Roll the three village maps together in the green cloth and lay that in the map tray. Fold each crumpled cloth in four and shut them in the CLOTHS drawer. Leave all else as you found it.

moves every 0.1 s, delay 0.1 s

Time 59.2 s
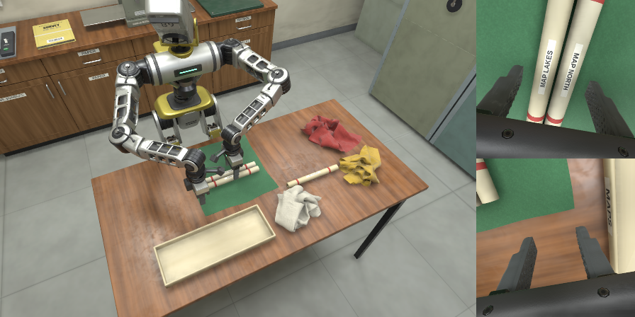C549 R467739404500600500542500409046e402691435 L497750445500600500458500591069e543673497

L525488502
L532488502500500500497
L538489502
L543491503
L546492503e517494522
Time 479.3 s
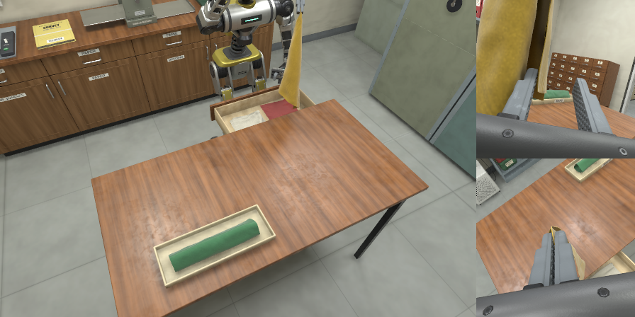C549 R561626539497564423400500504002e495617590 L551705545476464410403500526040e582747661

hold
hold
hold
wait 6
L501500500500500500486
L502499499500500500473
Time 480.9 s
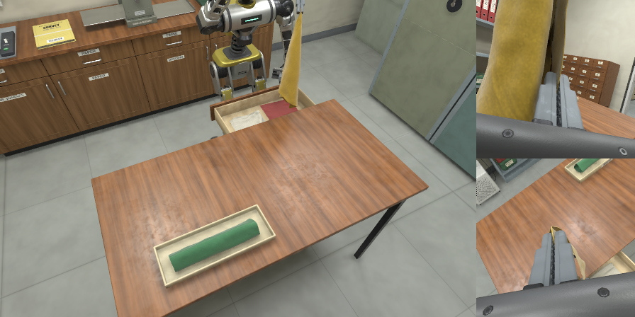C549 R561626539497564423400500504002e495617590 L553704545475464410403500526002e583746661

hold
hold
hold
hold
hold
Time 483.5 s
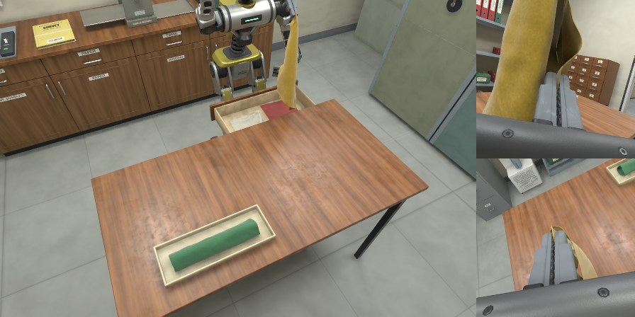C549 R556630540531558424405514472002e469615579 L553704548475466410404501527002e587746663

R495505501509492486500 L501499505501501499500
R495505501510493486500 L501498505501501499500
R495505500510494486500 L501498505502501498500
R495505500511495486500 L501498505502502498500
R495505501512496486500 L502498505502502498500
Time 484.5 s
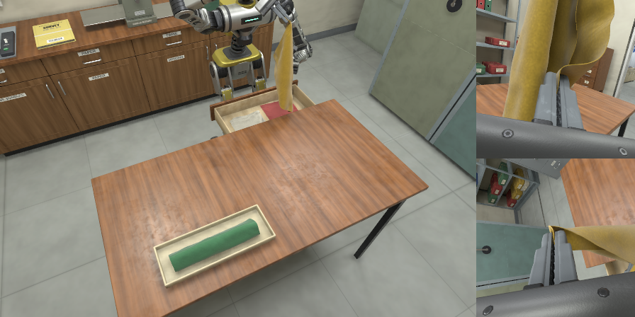C549 R551635541573554457433570474002e444632564 L555702554468474409405504532002e603738665

R498502500516500490500 L502497505502502498500
R498502500516500490500 L503497504502502498500
R498502500516501491500 L503498504503503497500
R499502500516501491500 L503498504503503497500
R499502500515501491500 L503498504503503497500
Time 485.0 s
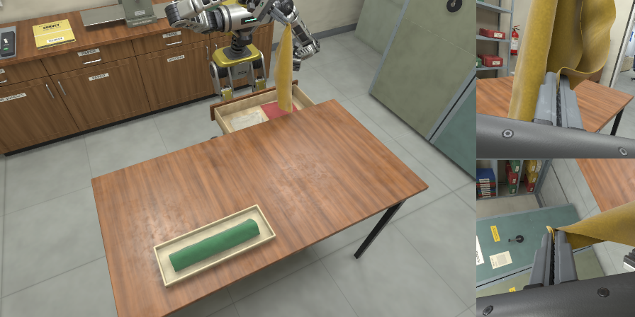C549 R550636541582550473448585498002e439639561 L556700556463480409407507536002e613730665

R498503500515501491500 L503497504504503497500
R498502501516501491500 L503497505504503497500
R498501501517501491500e492509499 L504497505503502497500
R498501500516501492500 L504497505503502497500
R498502500516502492500 L504497505504503497500
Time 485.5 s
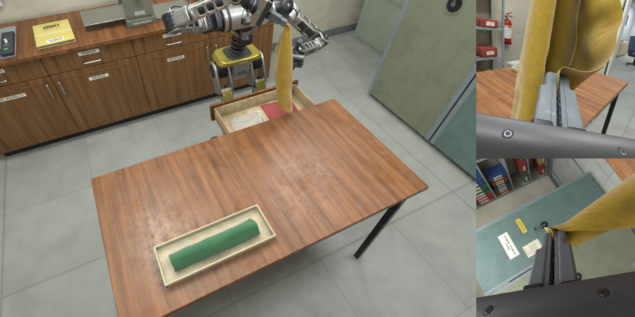C549 R549637541590541485464589526002e435645560 L558699559458488410409509541002e623720665

R498502500516502492500 L505497505504503497500
R498502500516502492500 L505497505504503497500
R498502500517502492500 L505497506504504497500
R499502500517502492500 L505497506504504497500
R498503500516502492500 L506496505504503496500
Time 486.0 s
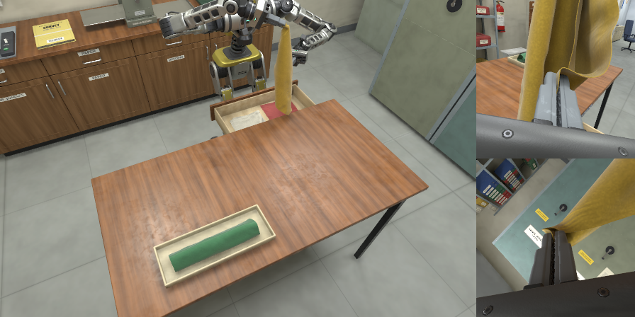C549 R548638541595530493478581555002e431651559 L561697562452497412412511547002e631706667

R498502501516502493500 L506496505504503496500
R498502500517503493500 L505497505504503497500
R498503500517503493500 L505497505504504496500
R497504500516503492500 L506496505504504496500
R496503500516504492500 L506496504505503496500
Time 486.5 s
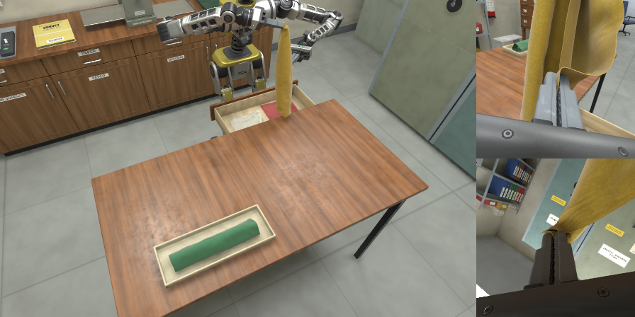C549 R547640541598518496492561578002e427656559 L564695564447507415416513553002e636691669

R497503500516505493500 L505496504505503497500
R497503500516505494500 L505496504504504497500
R496504500516504494500 L505496504504503496500
R496504500515505494500 L504496503504503496500
R496504499515506494500e492487510 L504496503504503496500
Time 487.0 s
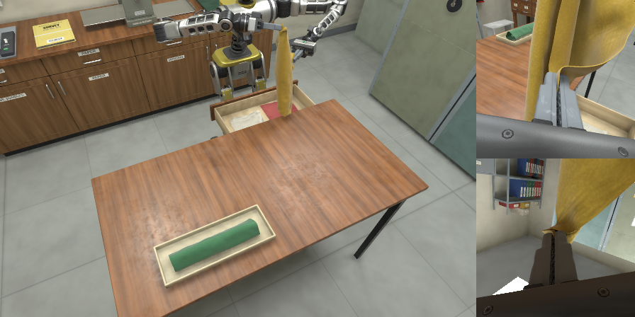C549 R545642541599507491506535594002e422657562 L567693567443518420421514559002e637672670

R496503499516506495500e493478514 L505495503504503497500
R496503499516506495500e495473516 L505495503504503497500
R496504499516506495500 L505495502504503496500
R496504497517506496500e499474516 L506495501505503496500e492471499
R496503496517507496500e500479513 L506494501505504496500e494482501
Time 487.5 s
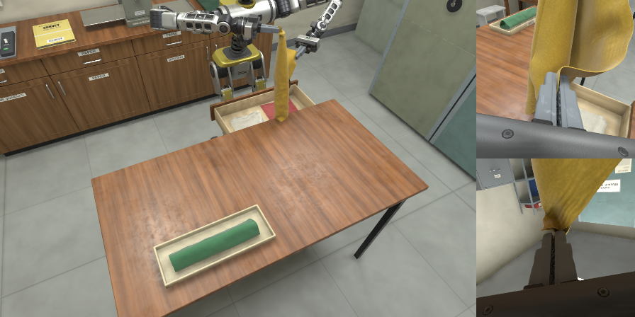C549 R543644541598501481519504598002e419646569 L569690568440527425425514565002e634653670

R495503496516507496500 L506495501504504496500e496489502
R495504497516507497500 L505495501504503496500e496490501
R495504497517507497500e500487509 L505494500505503496500e496490500
R495503497517507496500e500491507 L506494500505503497500e496491499
R495503496517507497500e500492507 L506495500504503497500e496491499
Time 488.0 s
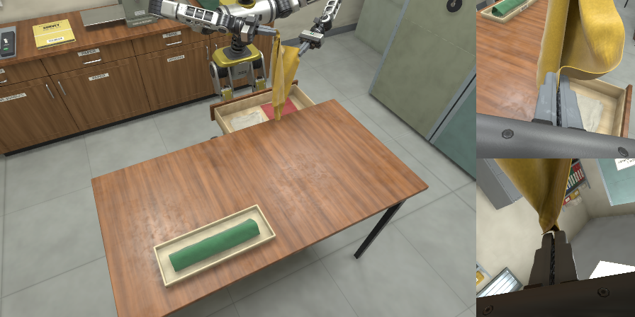C549 R540646539595502469531472591002e419636576 L573687569438538432431514571002e631645671

R495502496517507497500e500492508 L506494500504503497500e495491499
R495502497517507497500e501492508 L506494500504503497500e495490497
R496502497517506497500e501491507 L506494499504503496500e495491496
R496502497517506498500e501491507 L506493499504503496500e496492496
R496502497518505498500e501491508 L505493498504503497500e496494495
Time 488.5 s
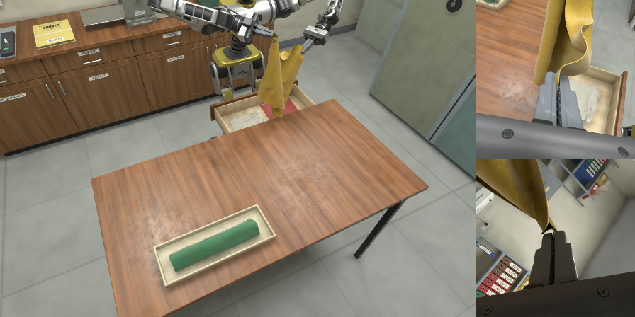C549 R537647537590508458539443572002e419632580 L576684569437547439436512576002e629640670

R496502498518505498500e502490509 L505493498504503497500e497495495
R497501498518505498500e503489509 L505494498504503497500e497495494
R497501498517504498500 L505493498504503497500e497495494
R497502498516504498500e504491508 L504494498503503497500e497496494
R498501498516504498500e501498502 L503494498503503497500e498497494
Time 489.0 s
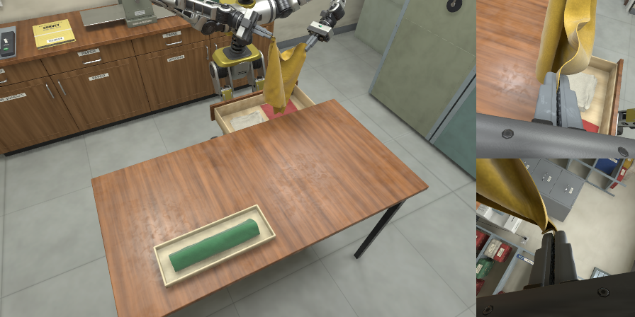C549 R535648536587520455542421546002e420626585 L579680568437556446441509580002e627637667

R497501497516504498500e500500500 L503494498503502497500e498497494
R497502497517504498500e499501499 L503494498503502498500e498497493
R497501498518503498500e497509492 L503493497503503498500e498497492
R498502499518503498500e495518485 L503494497503503497500e498498491
R498502499515502498500 L502495497503502498500e498498493
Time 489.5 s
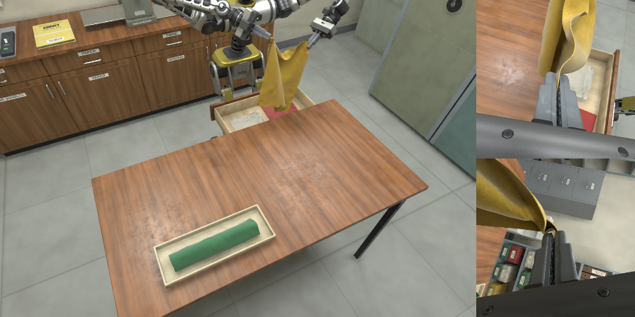C549 R534649534584531456541410516002e420627584 L581677567437562453445508583002e626635663

R498501499508501499500 Le499499496
hold
hold
hold
hold
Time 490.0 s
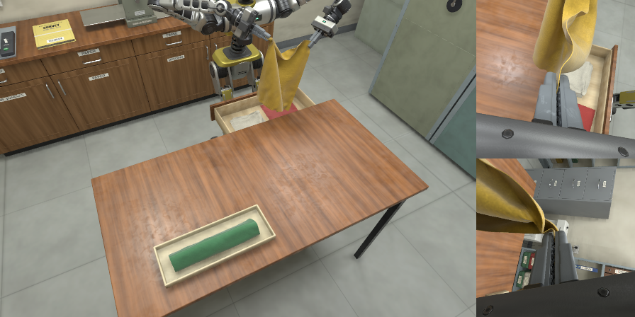C549 R533649534584535459540408502002e419631580 L581676566437564456447506584002e625635662

hold
hold
hold
hold
hold
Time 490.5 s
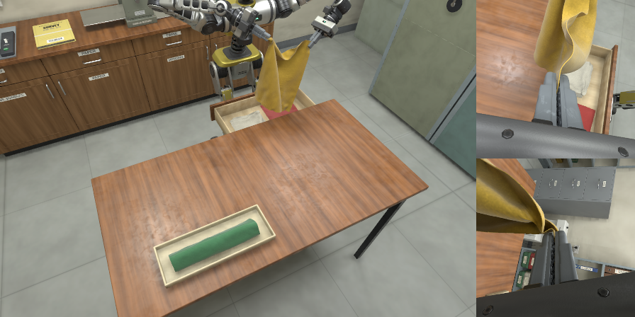C549 R533649534584535459540408502002e419631580 L581676566437564456447506584002e625635662

hold
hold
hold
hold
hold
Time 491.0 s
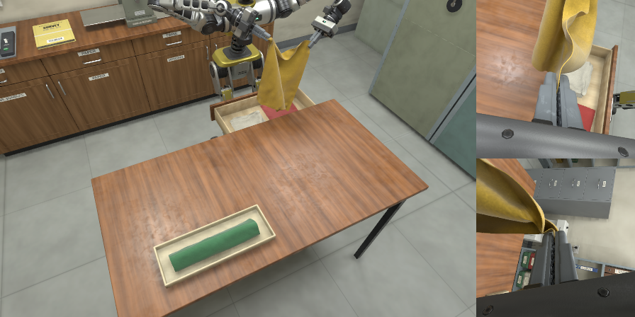C549 R533649534584535459540408502002e419631580 L581676566437564456447506584002e625635662

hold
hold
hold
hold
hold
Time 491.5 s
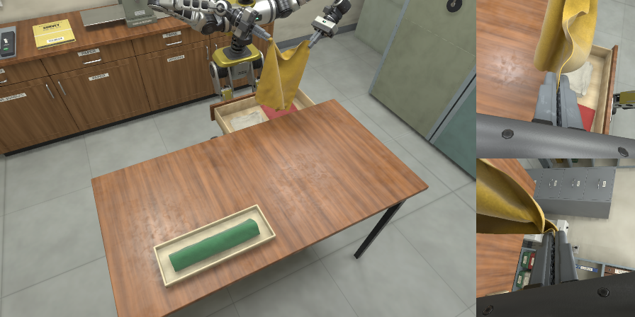C549 R533649534584535459540408502002e419631580 L581676566437564456447506584002e625635662

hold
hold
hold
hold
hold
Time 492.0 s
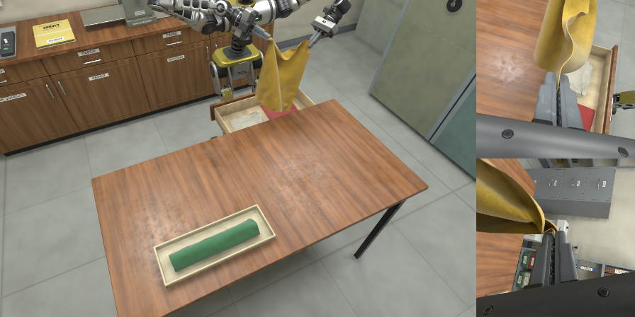C549 R533649534584535459540408502002e419631580 L581676566437564456447506584002e625635662

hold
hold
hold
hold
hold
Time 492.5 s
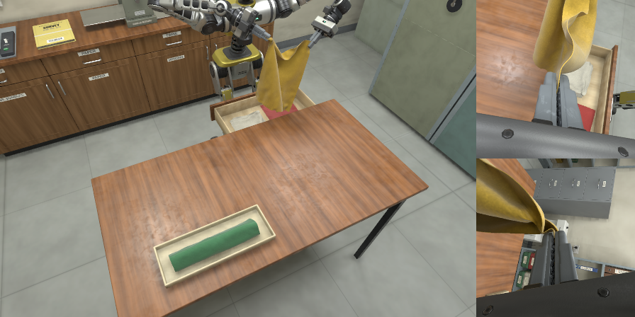C549 R533649534584535459540408502002e419631580 L581676566437564456447506584002e625635662

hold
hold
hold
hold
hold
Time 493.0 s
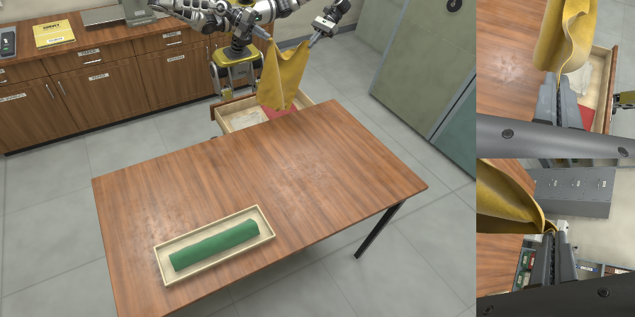C549 R533649534584535459540408502002e419631580 L581676566437564456447506584002e625635662

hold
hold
R499501499508502499500e499510491 L501497498501501498500
R498501498515503499500e499517485 L502494497503502497500e498499492
R496502497518503499500e500518485 L502494496503503497500e499501490
R497502498518503498500e501515487 L502494496503503498500e498500490
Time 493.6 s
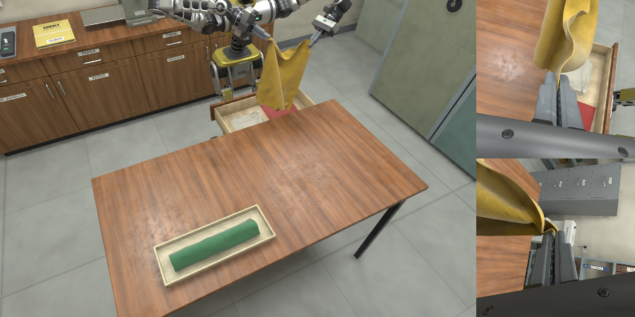C549 R533649534583539461539408491002e418635577 L582674565438566458448506585002e625634660

R497502498518503498500 L502493497503502498500e497498491
R496502497518503499500 L502493496503502498500e498499491
R496502497518503501500 L502493496502502498500e498500491
R495504496518503503500 L503494496502502498500e498500491
R494505495517503504500 L503494496502502498500e498501491
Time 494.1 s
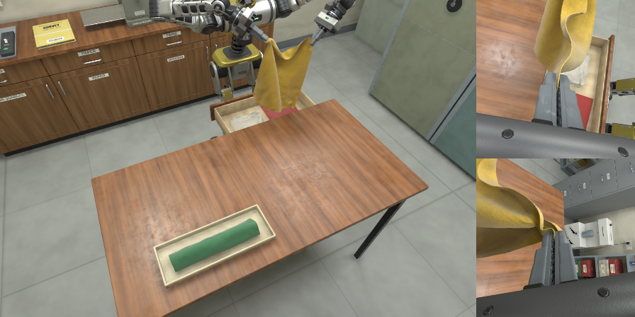C549 R531651532582550472536417458002e420639573 L583671563439571464452504588002e624634655

R493505495517503505500 L502494496502501499500e498501491
R493505494517503506500 L502494496502501499500e498501491
R493505494517503506500 L503493495502501498500e497500490
R493506494517503506500 L503493495502501498500
R493506494517503506500 L502493495501502499500
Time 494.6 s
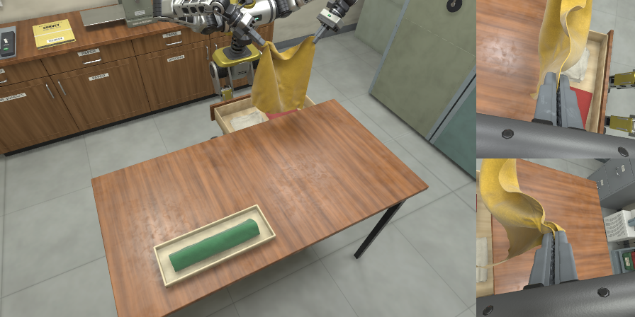C549 R527653529575564487540439431002e424638570 L585667561441574468454502589002e622634650

R493506494517502507500e514503489 L502493496501502499500
R493507494517501507500e516505487 L503494495
R492507493517501507500e517504488 L503494495501500500500
R492506493517501507500e517506488 L503493495501501499500
R493507494517501507500e518508487 L503493495
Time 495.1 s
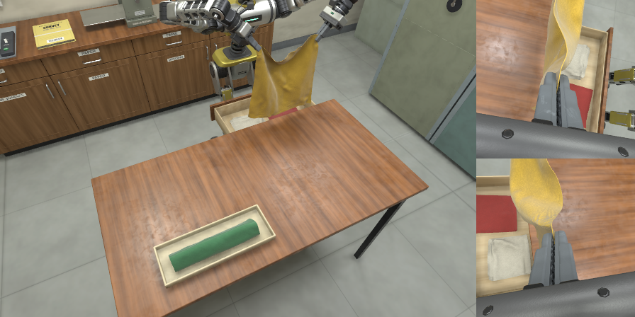C549 R523657526566575507543470415002e432639564 L586664558441576471456500590002e620633645

R493507494516501506500e519510486 L502494495
R494506495513501505500e515510489 L503495496
R496504496509500504500e513509491 L502496497501500500500
R498502498505500502500
hold
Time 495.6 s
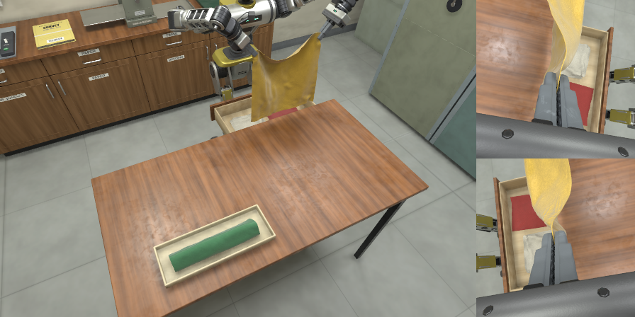C549 R519660523559577527543498410002e441644558 L588660556442577472457500590002e618633642

hold
hold
hold
hold
hold
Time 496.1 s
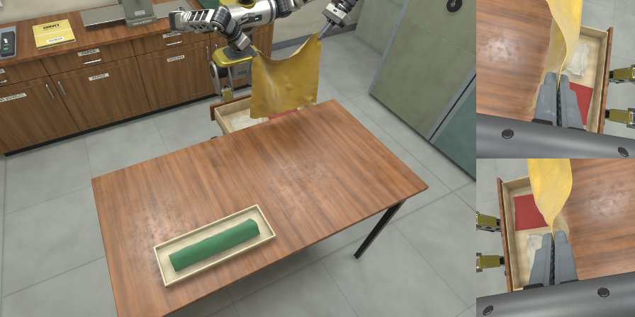C549 R519660523558576528543500410002e442644558 L588660556442577473457500590002e617632641

hold
hold
hold
hold
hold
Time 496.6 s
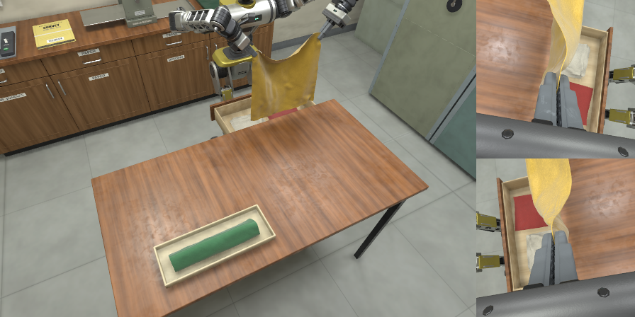C549 R519660523558576528543500410002e442644558 L588660556442577473457500590002e617632641

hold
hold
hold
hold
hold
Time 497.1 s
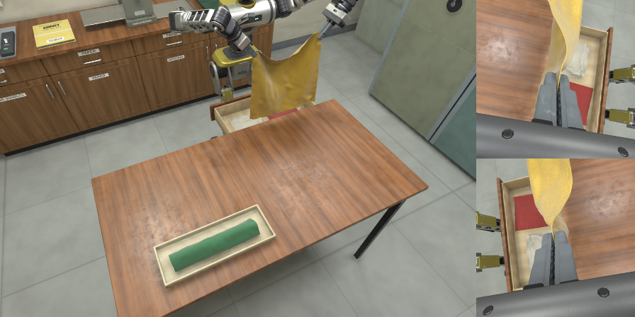C549 R519660523558576528543500410002e442644558 L588660556442577473457500590002e617632641

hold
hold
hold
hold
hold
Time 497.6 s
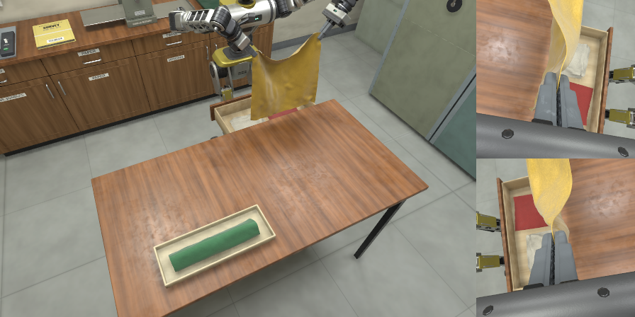C549 R519660523558576528543500410002e442644558 L588660556442577473457500590002e617632641

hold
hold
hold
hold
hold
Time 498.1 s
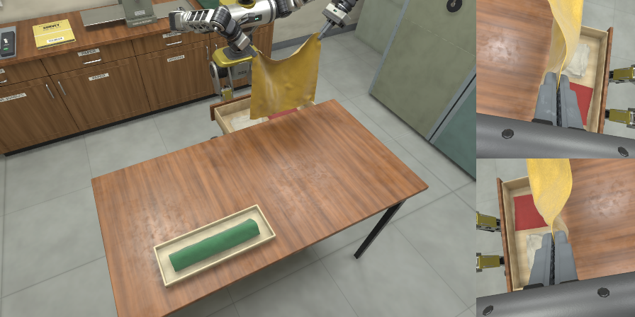C549 R519660523558576528543500410002e442644558 L588660556442577473457500590002e617632641

R498504500499500500500 L502503501499500500500
R496507499498500499500 L504507503497500500500
R495510499498500498500 L505510504496500499500
R495512499497500498500 L505511504496500499500
R495513498496500497500 L504512503496500499500
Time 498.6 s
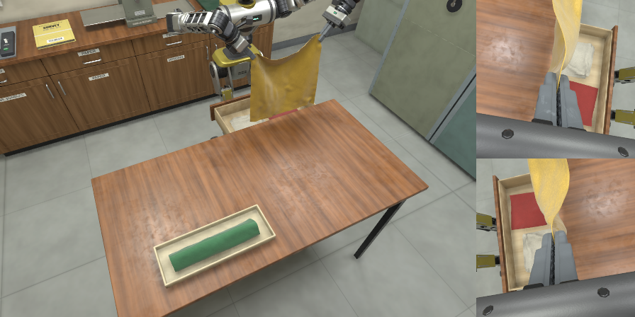C549 R517664522560576525543496410002e439646558 L589664557443576469457504590002e620634644

R496513497496500497500 L504513501496500498500
R499513495496500497500 L503514497495500498500
R502515492495500497500 L504515492495500498500
R506516487494500497500 L506516487494500497500
R508516483493500497500 L508517483493500496500
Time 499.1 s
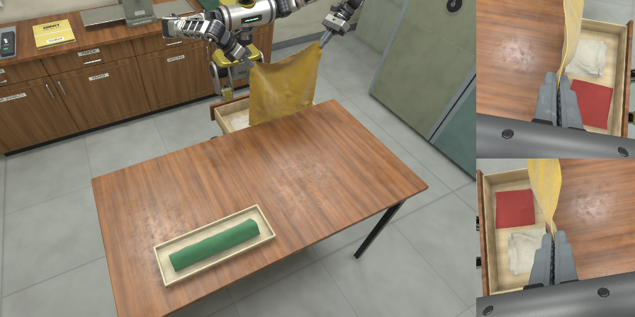C549 R517672519564575519543486411002e433651558 L592671555445575462457514589002e623637648

R509518482492500497500 L509518482492500496500
R510518482492500496500 L509518482492500497500e501506494
R509519483492500496500 L509518483492500497500e501506494
R507519483492500496500 L508519483492500496500e503509494
R507520483492500496500 L508521484492500496500
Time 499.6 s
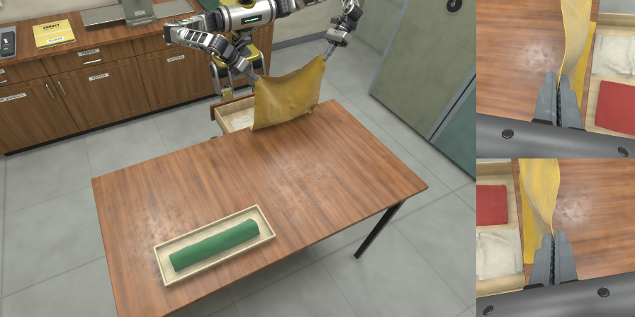C549 R522682510569572508542470414002e435655556 L596682545450572452459529586002e624641644

R507521484492501496500 L508521484492500496500
R508522484492501497500e501509498 L508521484492500496500
R507521484492500497500e503508497 L508521484492499496500
R508521484492500496500e504511496 L508521484492499496500
R508521483493500496500e505513496 L508521484493500497500
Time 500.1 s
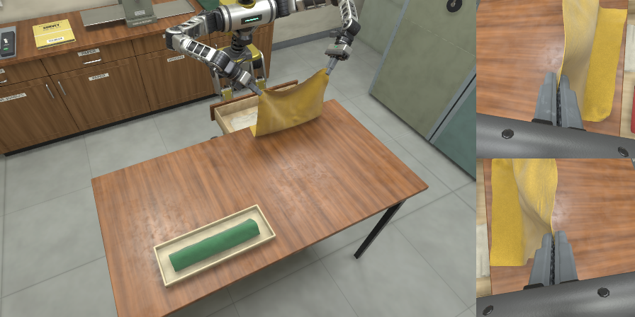C549 R526693501574568498539455420002e436661554 L601693536456568441461545581002e626648641

R508522483493500496500e507513495 L508522483493500497500
R509522483493500497500 L508522482492500496500
R508523482493501497500 L508522482492500496500
R508522481492501496500 L509522482493500497500
R509522482493500496500 L509522483493500497500
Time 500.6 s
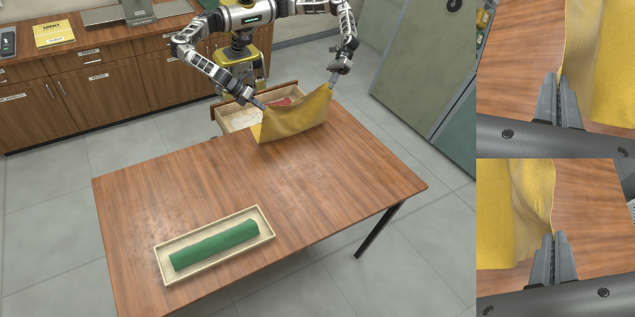C549 R531706491578562489535442426002e440668551 L605706527460562432465558574002e627658635

R508521483494500497500 L508521483494499497500
R507520485494500498500 L507520485495499497500
R506518487495500498500 L506518487495500498500
R505516489496500498500 L506517489496500499500
R505515491497501498500 L505516490497500499500
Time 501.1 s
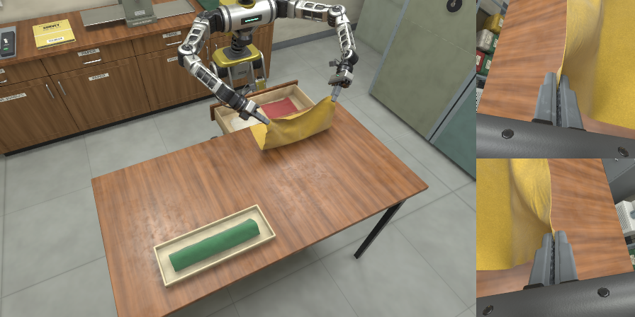C549 R535717482581556483532433433002e447678549 L609717518462556426468567567002e626669630

R504515492498501499500 L504514492497500498500
R504513492498500499500 L503513493
R503511494498500499500 L503510494498500499500
R502508496 L503507495
R501504497499500500500 L502504498
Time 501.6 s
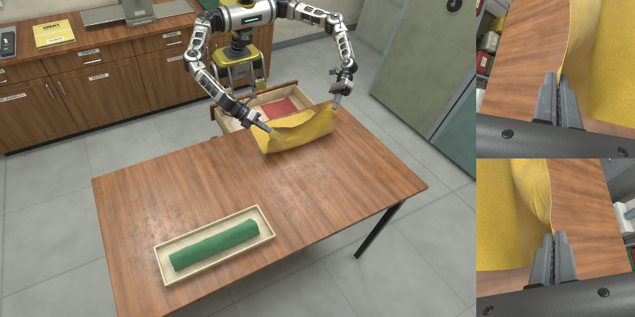C549 R537724478582554481531430436002e452684549 L611724514464554424469570564002e624677626

hold
hold
L500500500
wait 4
R497499507 L499499506
R494498515500501500500 L498498513499501500500
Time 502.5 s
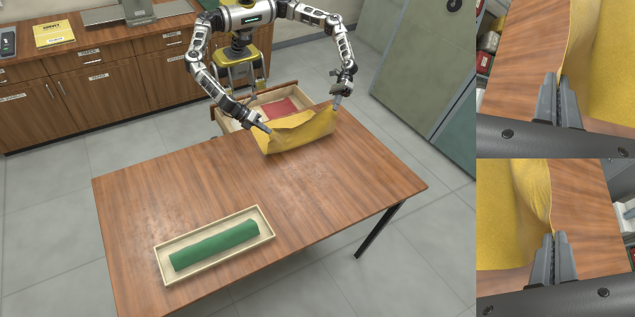C549 R537725478582554480531429436002e453685549 L612724514464554424469570564002e623678625

R492497521500502500500e470489505 L498497518499502500500
R492497525500502500500 L498497521500502500500e512492517
R491498527500502500500 L497498522500502500500
R490500528500502499500 L495500523500503500500
R490510529500502500500 L494510524
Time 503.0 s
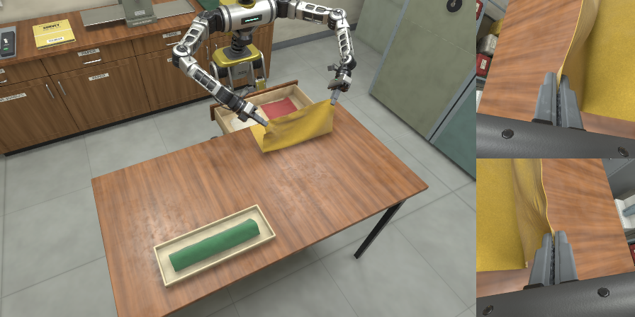C549 R533723489581554477528429435002e438679552 L610723523462553424471571564002e629675634

R490519529 L493519524500502500500
R491522525 L492523523
R492522520 L492522520
R494519516 L493519516
R495515512 L495515512
